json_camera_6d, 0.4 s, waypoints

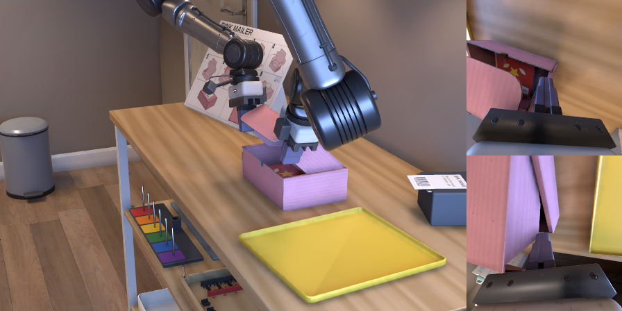R 121 3 1518, -18 79 58, 32 61 -72, 0. L 35 -69 1723, 6 100 0, -37 2 93, 0. Base. Camera 645, -1 -94 -34
{"right": {"position": [0.121, 0.003, 1.518], "rotation": [0.928, -0.057, 0.367, 0.324, 0.609, -0.724], "gripper": 0.000}, "left": {"position": [0.035, -0.069, 1.723], "rotation": [-0.926, 0.057, -0.374, -0.373, 0.024, 0.927], "gripper": 0.000}, "base": [0.000, 0.000, 0.000]}

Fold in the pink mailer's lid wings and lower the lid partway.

{"right": {"position": [0.109, 0.034, 1.523], "rotation": [0.926, -0.212, 0.313, 0.376, 0.598, -0.707], "gripper": 0.000}, "left": {"position": [0.023, -0.038, 1.728], "rotation": [-0.926, 0.209, -0.314, -0.320, 0.008, 0.948], "gripper": 0.000}, "base": [0.000, 0.000, 0.000]}
